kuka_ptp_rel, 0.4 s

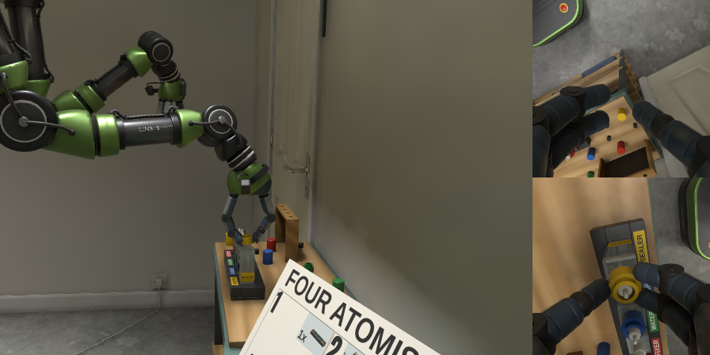R joints -17 12 82 -19 -59 -152, 590 -98 963, 0 -2 -100, -99 12 0, 16, tips 0 -16 145, 12 18 146, -12 17 147. L joints 11 -3 132 -27 -96 -147, 424 341 1141, 0 0 -100, 58 82 0, 17, tips 0 18 145, 12 -17 147, -12 -16 146. Torso joints 815. Base. Camera 466 -1089 1251, 16 97 -16, 99 -15 3

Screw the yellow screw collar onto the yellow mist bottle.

R: PTP_REL {A1 -2.00, A2 1.79, A3 -2.78, A4 -10.98, A5 -7.80, A6 22.26}
R: GRIP(1.4)
L: GRIP(17.1)
